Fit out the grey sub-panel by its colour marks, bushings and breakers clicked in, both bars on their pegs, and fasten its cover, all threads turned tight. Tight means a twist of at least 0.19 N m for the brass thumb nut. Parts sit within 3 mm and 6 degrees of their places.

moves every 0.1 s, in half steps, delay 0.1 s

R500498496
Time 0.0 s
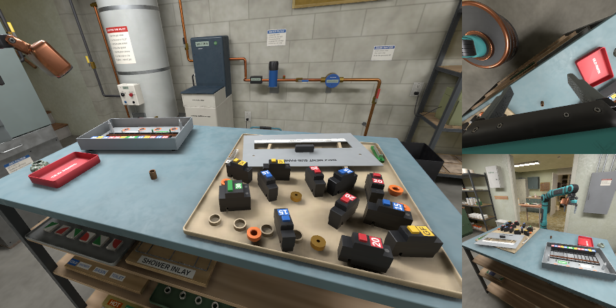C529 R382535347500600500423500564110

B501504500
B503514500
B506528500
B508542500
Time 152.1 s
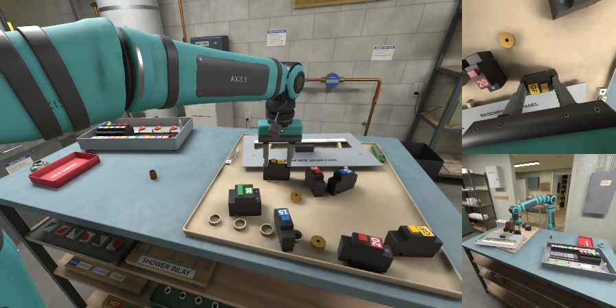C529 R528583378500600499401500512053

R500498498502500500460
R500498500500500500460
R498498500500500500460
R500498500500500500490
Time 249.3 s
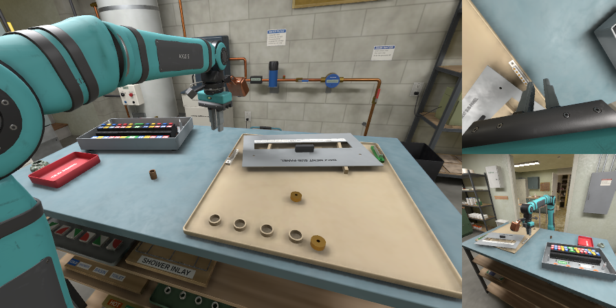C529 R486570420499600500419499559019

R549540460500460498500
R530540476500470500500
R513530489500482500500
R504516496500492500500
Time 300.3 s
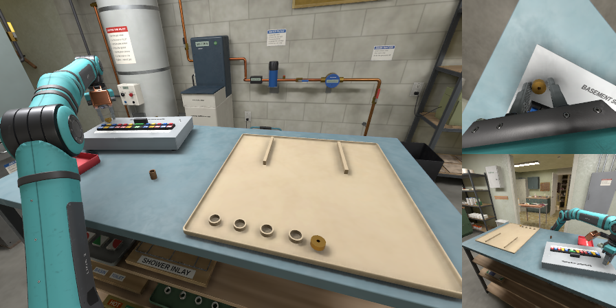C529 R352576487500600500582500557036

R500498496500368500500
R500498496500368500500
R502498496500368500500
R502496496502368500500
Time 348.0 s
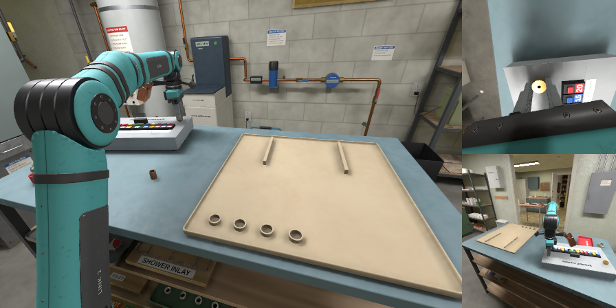C529 R439576475500600499491499400027

R500502496502636500500
R500502496502636500500
R500502496500636498500
R500502496500634498500
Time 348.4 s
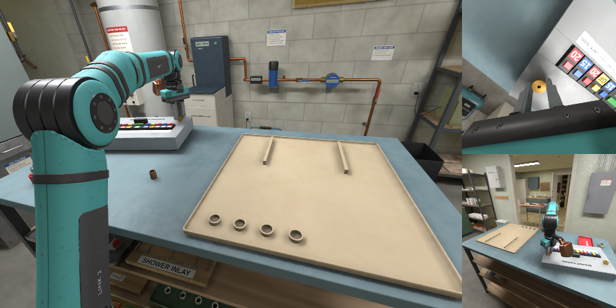C529 R439576475499600500420499440027

R500502496500634498500
R500502498500636498500
R500502498500636498500
R498502498500636498500
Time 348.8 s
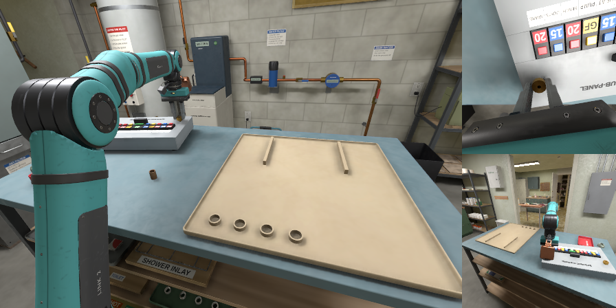C529 R439576475499600500402499519027

R500502498500634498500
R500500498498636498500
R500500498498636500500
R500500500498636500500
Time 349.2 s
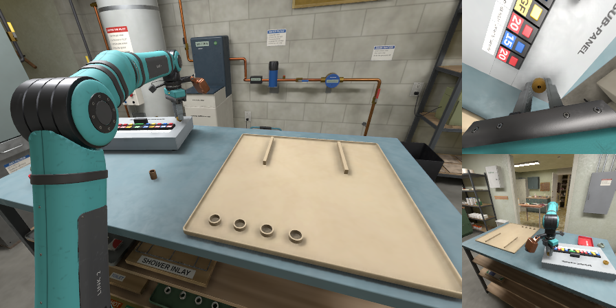C529 R438576475500600501449499586027

R500500500498634500500
R500500500498634500500
R500500500498636500500
R502500500498636500500
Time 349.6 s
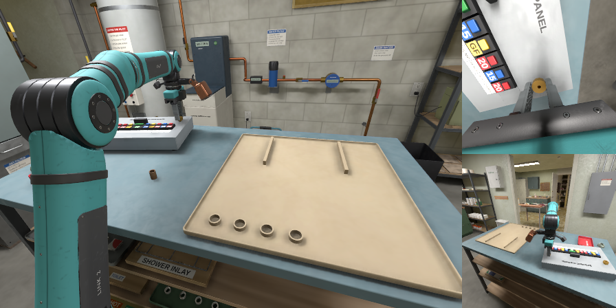C529 R438576475500600501529499596027

R502500498498636502500
R502500498498634502500
R502500498498628502500
R502500498498588502500
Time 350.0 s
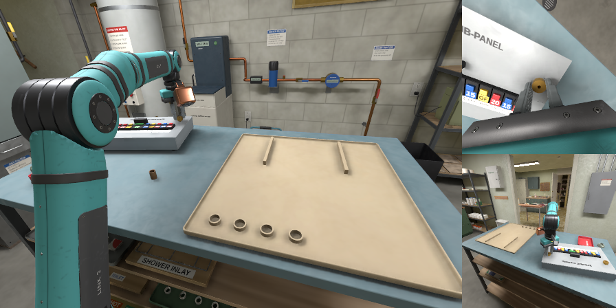C529 R438576476501600500590499543027

R502500498500544502500
R502500498500512502500
hold
hold
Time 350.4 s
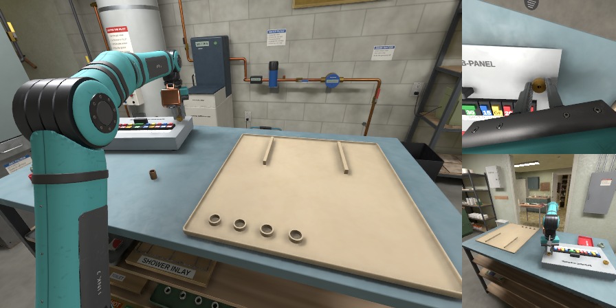C529 R439576476501600500599499515027

R500500498500500502510
R500500498500500502509
hold
hold
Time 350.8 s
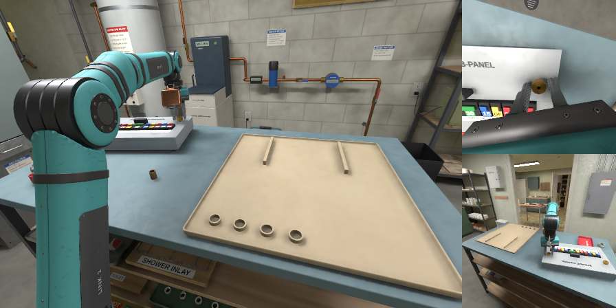C529 R439577476500600500599500515036

R500496496500492500500
R500496496500454500500
R500496496500410500500
R500496496500378500500
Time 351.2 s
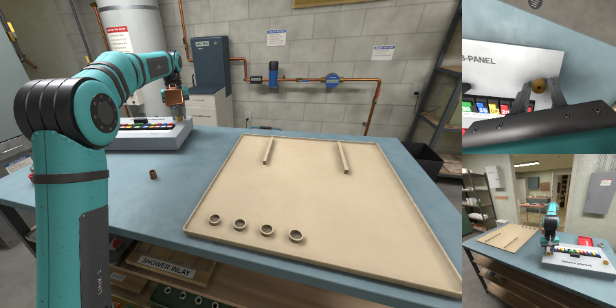C529 R439577476500600500596500529036

R502498498500370500500
R500498498500368500500
R500498498500368500500
R500496496502368500500
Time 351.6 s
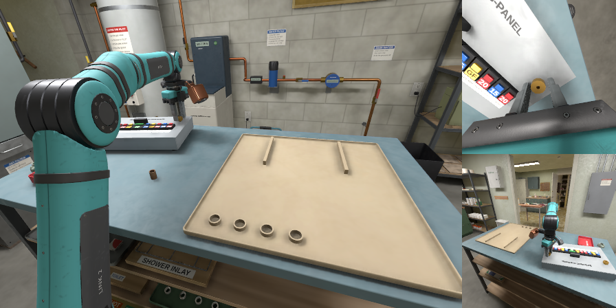C529 R439577476500600499545501589036

R500496496502368500500
R502496496502368500500
R500498496502368500500
R500498498502368500500
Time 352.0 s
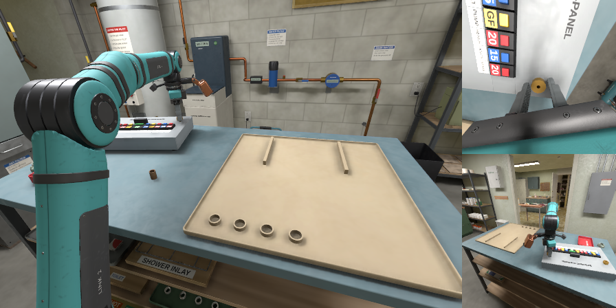C529 R439577475500600499465501594036

R500498496500368500500
R500496496500368500500
R502498496500368502500
R502496498502368502500
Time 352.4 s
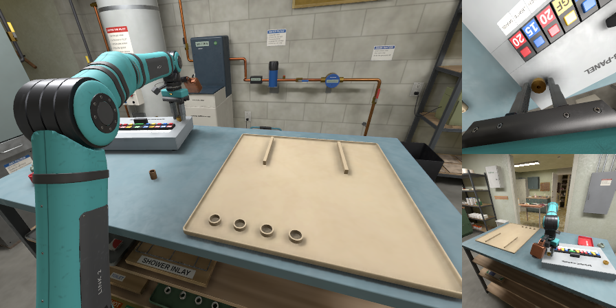C529 R439577475500600499408501538036

R502498498500368502500
R500496496500368500500
R500498496500368500500
R500496496500368502500
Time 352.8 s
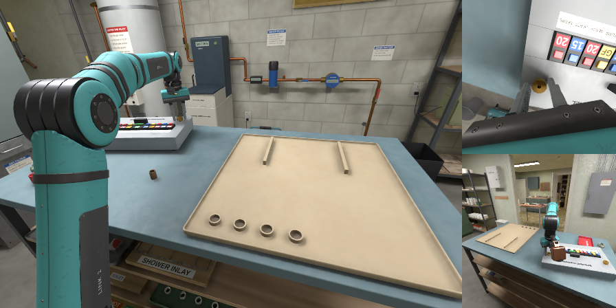C529 R439577475500600499409500458036

R500498498500368502500
R500498498500368502500
R500498498500368500500
R502496496500368500500
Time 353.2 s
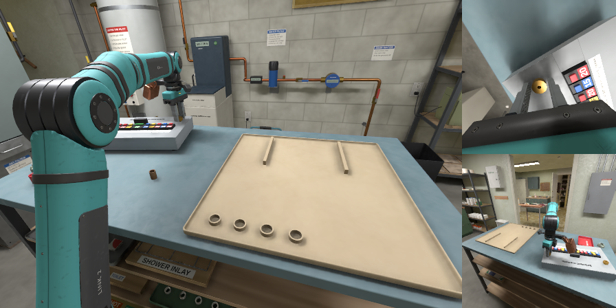C529 R439577475500600500469500405036

R502496496500368500500
R500498496500368500500
R500498498500368500500
R500498498500368500500
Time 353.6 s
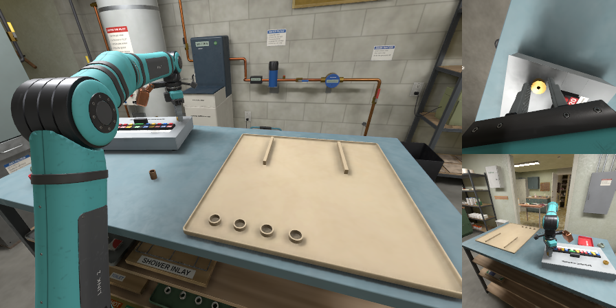C529 R439577475500600500549500413036

R500496498500376500500
R500496496500414500500
hold
hold
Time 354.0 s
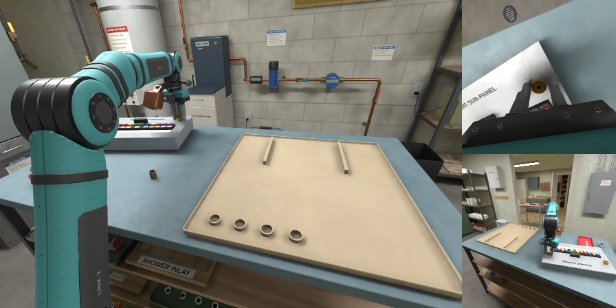C529 R439577475500600500593501462036

R500498498498500500464
hold
hold
R502498498500500500500
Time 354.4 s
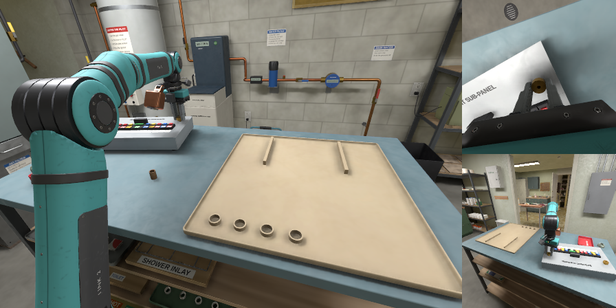C529 R439577475500600500593500464027

R502498498500508500500
R502498498500546500500
R502498498500590500500
R502498498500622500500
R502498498500634500500
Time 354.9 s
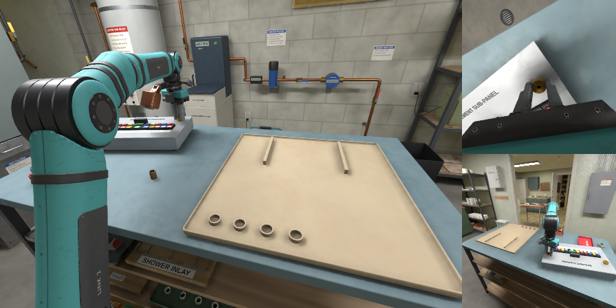C529 R439577475500600500582500443027

R502498498500636500500
R502498498500634500500
R502498496500634500500
R502498496500634500500
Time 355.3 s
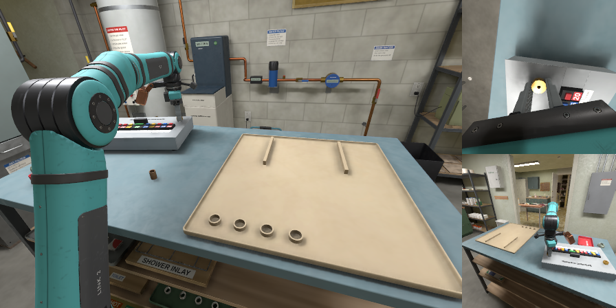C529 R438577475500600500514500401027

R502498496500636500500
R502498496500634500500
R502498496500634500500
R502498496500634500500
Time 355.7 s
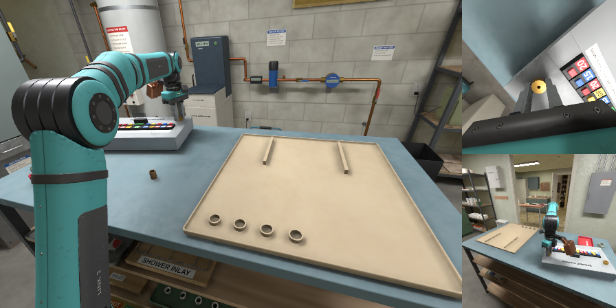C529 R438577475500600500436500423027

R502498496500636500500
R502498496500636500500
R502498496500634500500
R502498494500634500500
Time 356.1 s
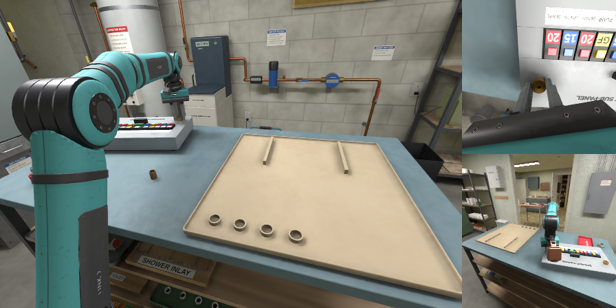C529 R439577475500600500400500495027

R502498494500634500500
R500498494500634500500
R500498496500634500500
R500498496500634500500
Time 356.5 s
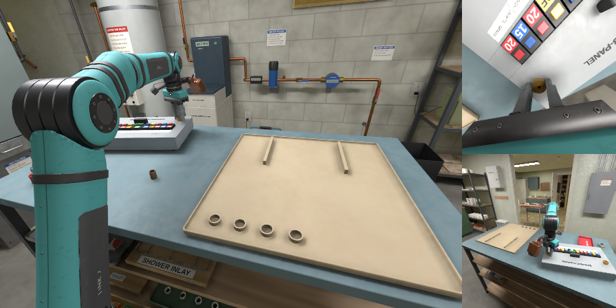C529 R439577475500600500429500570027

R500498496500634500500
R500498496500634500500
R500498496500634500500
R500498496500634500500
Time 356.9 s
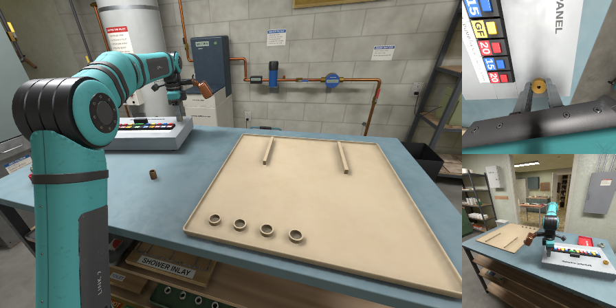C529 R439577475500600500504500600027

R500498498500632500500
R500498498500632500500
R500498498500632500500
R500498498500626500500
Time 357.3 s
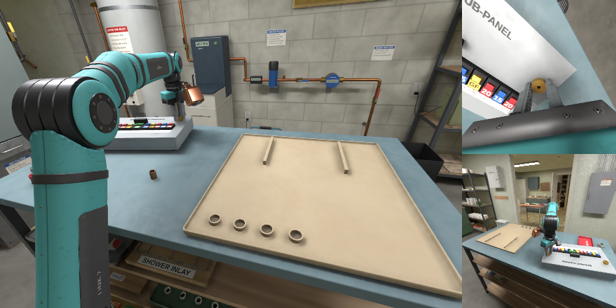C529 R439577475500600500576500565027

R500498498500588500500
hold
hold
hold
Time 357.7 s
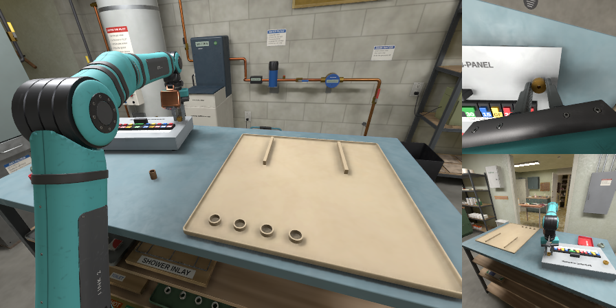C529 R439577475500600500599500511027

hold
R500498498500500500510
R500498498500500500509
hold
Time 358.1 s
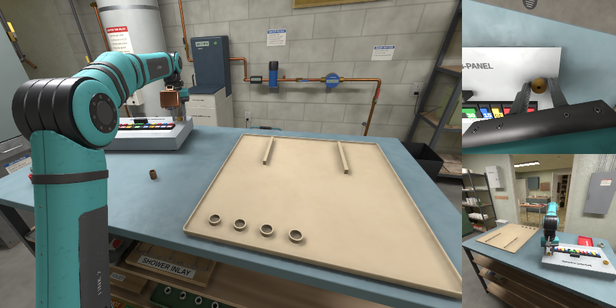C529 R439578475500600500599500510037

hold
R500494496500474500500
R500496498500432500500
R500496498502392500500
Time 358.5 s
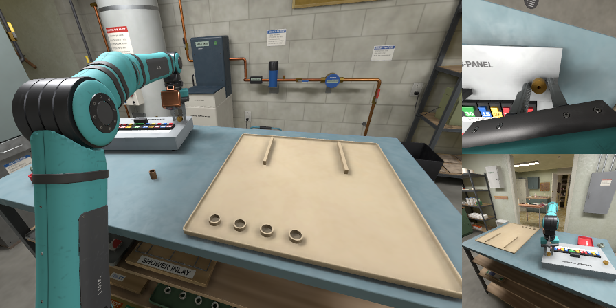C529 R439577475500600499598500518036

R502498498502372500500
R502496496502368500500
R500496496500368500500
R500496498500368500500
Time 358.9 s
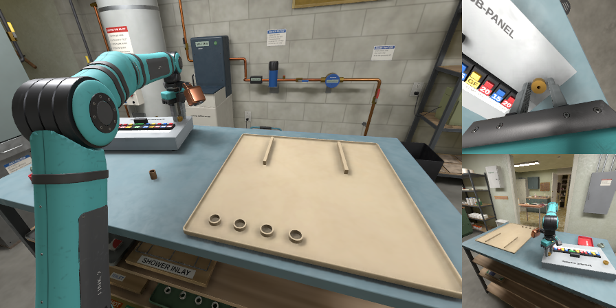C529 R439577475500600500558500582036

R500496498500368500500
R500496498502368500500
R500496496502368500500
R500496496502368500500
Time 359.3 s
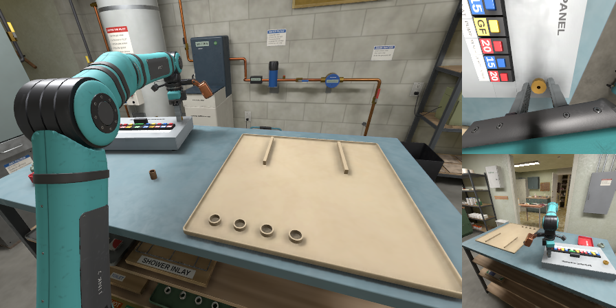C529 R439577475500600499479501598036

R500498496502368500500
R500498498502368500500
R500498498500368500500
R502496498500368500500
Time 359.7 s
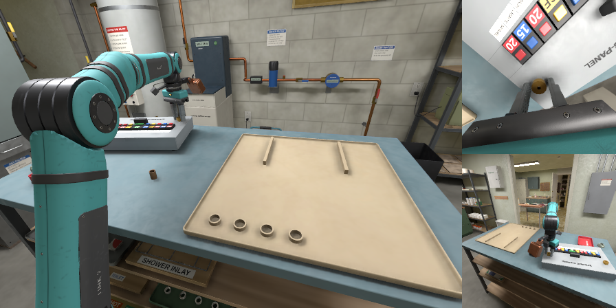C529 R439578475500600500414500551036

R502496498500368502500
R502496496500368502500
R500496496500368502500
R500496496500368500500
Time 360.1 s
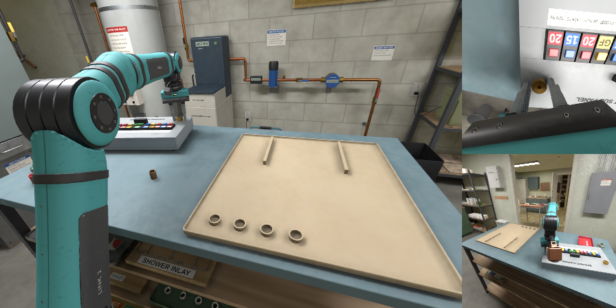C529 R439577475500600499404500472036

R500496498500368502500
R500496498500368502500
R500498498500368502500
R500498498500368500500
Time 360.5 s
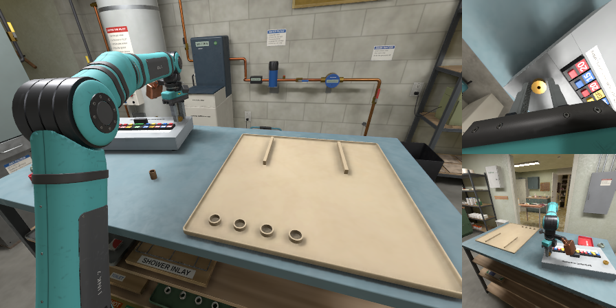C529 R439577475500600500455500410036

R500496496500368500500
R502496498500368500500
R502496498500368500500
R502498498500368500500
